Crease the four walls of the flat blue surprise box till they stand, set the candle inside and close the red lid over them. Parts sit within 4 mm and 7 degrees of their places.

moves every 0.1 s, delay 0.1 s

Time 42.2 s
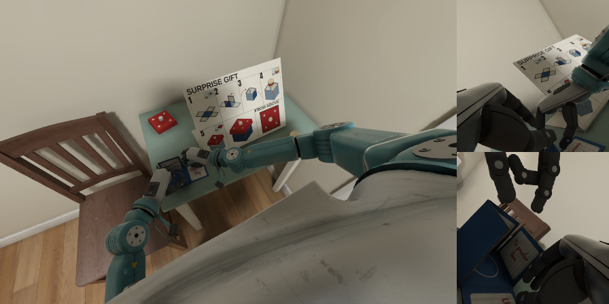C556 R460649335454587519420450533013t516533624i521561625m504561625e567589316 L457630311525581554502555416011t550451618i515403625m505447606e453611195

Lt499454462i509468477m501419488
Lt489472476i506488489
Lt492491493i503501501m501487489
Lt498499499i500517511m500503501
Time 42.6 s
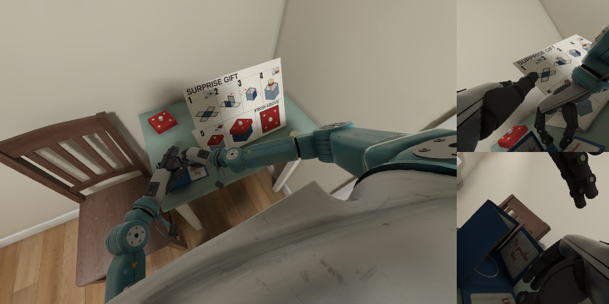C556 R460649335454587519420450533013t516533624i521561625m504561625e567589316 L457630311525581554502555416028t560398575i526359600m504350606e453611195

Lt503503503i498540514m500528513
Lt504505504i497548506m500554511
Lt504505504i498538496m500555499
Lt503503502i499522491
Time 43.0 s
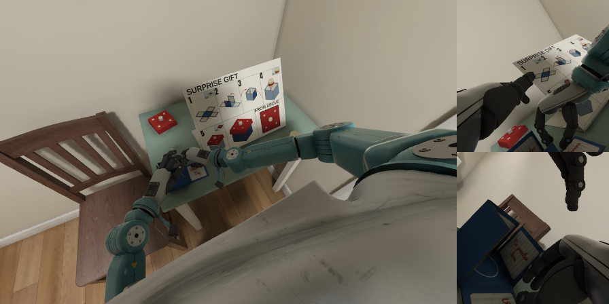C556 R460649335454587519420450533013t516533624i521561625m504561625e567589316 L457630311525581554502555416000t562402578i524405612m504392619e453611195

Lt502502501
Lm500504498
hold
R501499500500499500500 L499500500499501501500i499513493m500515492
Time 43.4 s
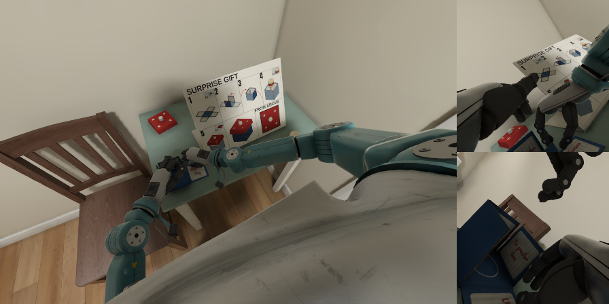C556 R460649335454587519420450533013t516533624i521561625m504561625e567589316 L457630311525581554502555416000t565404580i523419605m504416611e453611195

R503498499500497501500 L497501499498502502500
R505497499499495501500 L496501498497504503500i500512492m500514492
R507497499499494501500 L495501497496506505500i500503498m500503498
R508495499499493502500 L493501496495507506500t499500500i500503498m500503497
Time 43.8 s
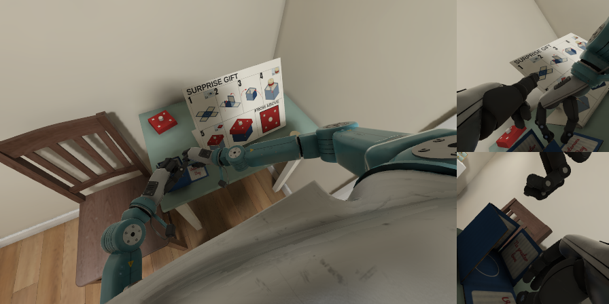C556 R462648334451586514418449527013t515533624i521561625m504561625e570588316 L455631310523585548493551414000t565404580i522433596m504431603e450612196

R510496498498492502500 L492502496495507507500t497499500i500504497m500504497
R511495498498492501500 L492503495495507507500t496498499i500505496m501505496
R512495498499492501500 L493503496495508506500t495498499i500505495m501506495
R512495498499493502500 L492503496494508506500t495497499i500504496m500505495e477500506
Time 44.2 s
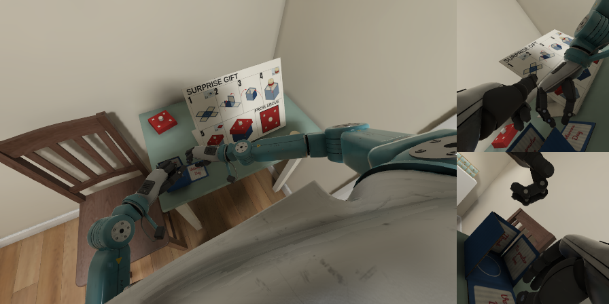C556 R466646333449585508417448519013t515533624i521561625m504561625e575587314 L452632308520589541481544412000t561403579i522439592m505437598e443612198

R512495498499493502500 L492504496494507506500t504502501i500499500m500500499e478500506
R512495498499492501500 L493505495495507506500i500498502
R512495498498492501500 L494506496495508506500
R512495498498492502500e508502492 L494507497495507506500
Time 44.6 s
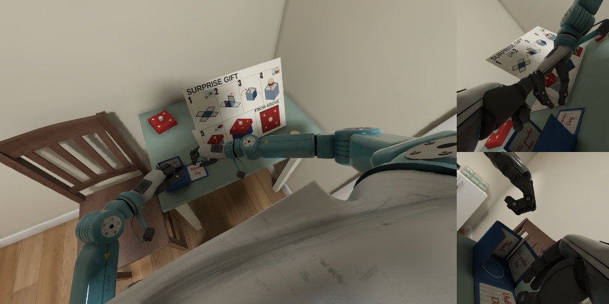C556 R471643332446584500416447511013t515533624i521561625m504561625e579587312 L449634306516594532468535412000t564404580i522438592m505437597e434612201

R512496497498492502500e507503492 L495509497496505505500
R511497498499493501500e505502494 L496511497497504504500
R511498498499493501500e504501497 L498513499
R510499498499492501500 L500513500
